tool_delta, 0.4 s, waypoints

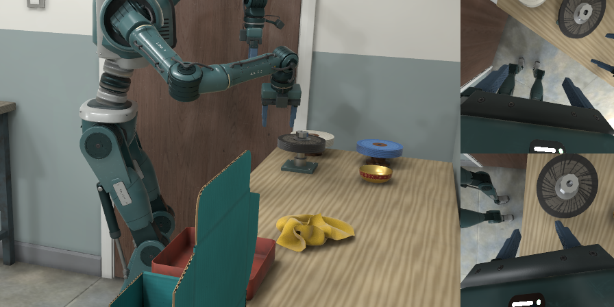R 159 394 1836, 0 93 36, 100 -1 3, 70. L 81 255 2037, 0 100 0, 2 0 -100, 110. Base. Camera 559, 1 26 97, 100 -4 0

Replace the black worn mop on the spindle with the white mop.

R553569534492470569500 L500500500500500500500 B500500500
